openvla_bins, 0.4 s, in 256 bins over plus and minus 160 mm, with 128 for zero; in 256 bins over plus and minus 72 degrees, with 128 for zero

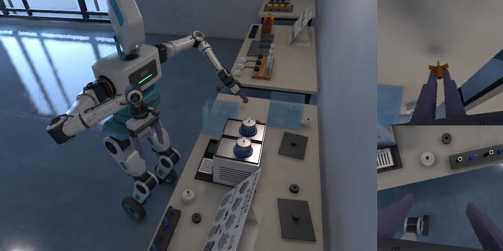R -154 96 1118, 18 82 55, -63 52 -57, 100. L 383 -178 1794, 65 51 56, -18 -62 77, 13. Base. Camera 1809, -6 -77 -63

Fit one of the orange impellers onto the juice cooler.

128 128 128 128 128 128 198 123 139 50 128 140 138 0 128 128 128
